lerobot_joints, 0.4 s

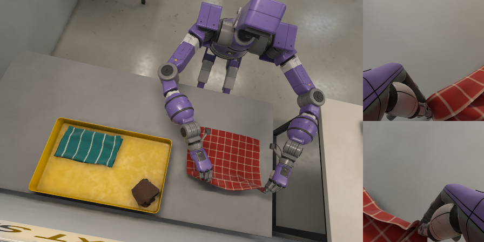R joints 114 27 -76 65 62 -20 15, 787 -43 932, 52 32 -79, 67 41 61, 0, tips 15 50 123, 16 63 126, 7 45 63, -10 43 55. L joints 109 47 -75 72 55 -16 26, 779 244 908, 59 -18 -79, -76 22 -61, 0, tips 17 -43 126, 17 -56 126, 6 -45 63, -10 -43 56. Torso joints 293. Base. Camera 939 -240 1882, -38 4 -93, -20 97 12
{"right_j1.pos": 113.6, "right_j2.pos": 27.1, "right_j3.pos": -76.0, "right_j4.pos": 65.3, "right_j5.pos": 62.4, "right_j6.pos": -19.6, "right_j7.pos": 15.4, "right_grip.pos": 0, "right_thumb_x.pos": 14.6, "right_thumb_y.pos": 49.9, "right_thumb_z.pos": 122.9, "right_index_x.pos": 15.5, "right_index_y.pos": 63.3, "right_index_z.pos": 126.0, "right_middle_x.pos": 6.6, "right_middle_y.pos": 45.3, "right_middle_z.pos": 62.7, "right_ring_x.pos": -10.0, "right_ring_y.pos": 42.8, "right_ring_z.pos": 55.3, "left_j1.pos": 109.1, "left_j2.pos": 47.5, "left_j3.pos": -75.2, "left_j4.pos": 72.1, "left_j5.pos": 54.5, "left_j6.pos": -16.3, "left_j7.pos": 25.9, "left_grip.pos": 0, "left_thumb_x.pos": 16.8, "left_thumb_y.pos": -43.3, "left_thumb_z.pos": 125.6, "left_index_x.pos": 16.5, "left_index_y.pos": -56.2, "left_index_z.pos": 126.4, "left_middle_x.pos": 6.5, "left_middle_y.pos": -44.7, "left_middle_z.pos": 62.8, "left_ring_x.pos": -10.1, "left_ring_y.pos": -42.8, "left_ring_z.pos": 55.5, "t1.pos": 293.4, "forward.pos": 0.0, "left.pos": 0.0, "turn_left.pos": 0.0}

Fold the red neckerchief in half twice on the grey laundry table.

{"right_j1.pos": 105.5, "right_j2.pos": 17.8, "right_j3.pos": -71.5, "right_j4.pos": 48.6, "right_j5.pos": 52.0, "right_j6.pos": -6.4, "right_j7.pos": 16.2, "right_grip.pos": 0, "right_thumb_x.pos": 17.7, "right_thumb_y.pos": 68.4, "right_thumb_z.pos": 114.0, "right_index_x.pos": 20.0, "right_index_y.pos": 36.3, "right_index_z.pos": 114.8, "right_middle_x.pos": 6.6, "right_middle_y.pos": 45.2, "right_middle_z.pos": 62.6, "right_ring_x.pos": -9.9, "right_ring_y.pos": 41.9, "right_ring_z.pos": 56.0, "left_j1.pos": 104.4, "left_j2.pos": 37.9, "left_j3.pos": -76.0, "left_j4.pos": 54.2, "left_j5.pos": 51.8, "left_j6.pos": -1.0, "left_j7.pos": 24.7, "left_grip.pos": 0, "left_thumb_x.pos": 18.4, "left_thumb_y.pos": -72.4, "left_thumb_z.pos": 112.8, "left_index_x.pos": 21.8, "left_index_y.pos": -28.5, "left_index_z.pos": 113.5, "left_middle_x.pos": 6.5, "left_middle_y.pos": -44.7, "left_middle_z.pos": 62.6, "left_ring_x.pos": -10.0, "left_ring_y.pos": -42.8, "left_ring_z.pos": 55.5, "t1.pos": 293.4, "forward.pos": 0.0, "left.pos": -0.2, "turn_left.pos": 0.0}
